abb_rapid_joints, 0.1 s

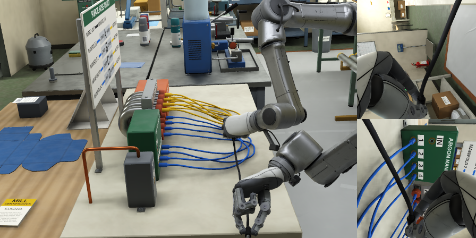R joints 108 6 -123 103 72 -97 100, 584 -28 115, 4 -82 -58, 100 3 4, 2, tips 16 37 135, 18 61 136, 7 49 68, -11 47 60. L joints 75 79 -119 123 3 -81 71, 587 485 116, 16 80 -58, -99 16 -4, 1, tips 17 -39 134, 17 -63 135, 7 -49 67, -11 -47 60. Torso joints 764. Base. Camera 679 1325 724, 6 -93 -37, -100 -4 -5
T_ROB_R: MoveAbsJ [108.3,6.5,-122.6,103.3,72.4,-96.7,100.5], vmax, fine, tool0;
T_ROB_R: g_MoveTo 1.5;
T_ROB_R: Set_thumb [16.3,37.3,134.8];
T_ROB_R: Set_index [17.6,61.5,135.6];
T_ROB_R: Set_middle [6.9,48.6,67.7];
T_ROB_R: Set_ring [-11.2,47.1,60.4];
T_ROB_L: MoveAbsJ [75.4,79.0,-119.0,122.7,3.3,-80.7,71.4], vmax, fine, tool0;
T_ROB_L: g_MoveTo 0.9;
T_ROB_L: Set_thumb [16.7,-39.0,134.0];
T_ROB_L: Set_index [17.0,-63.3,134.9];
T_ROB_L: Set_middle [6.9,-48.8,67.4];
T_ROB_L: Set_ring [-10.9,-46.8,60.2];
Set_torso [764.4];
Set_base [0.0,0.0,0.0];

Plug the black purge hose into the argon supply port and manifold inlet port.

T_ROB_R: MoveAbsJ [107.6,9.0,-123.4,102.3,64.3,-93.4,94.7], vmax, fine, tool0;
T_ROB_R: g_MoveTo 0.0;
T_ROB_R: Set_thumb [23.3,66.8,122.8];
T_ROB_R: Set_index [22.8,33.0,122.6];
T_ROB_R: Set_middle [6.9,48.6,67.6];
T_ROB_L: MoveAbsJ [77.0,77.8,-118.3,121.3,2.0,-75.9,68.4], vmax, fine, tool0;
T_ROB_L: g_MoveTo 0.0;
T_ROB_L: Set_thumb [19.2,-66.1,122.0];
T_ROB_L: Set_index [22.3,-36.9,122.5];
T_ROB_L: Set_middle [6.8,-48.6,68.1];
Set_base [-0.1,-0.1,0.0];
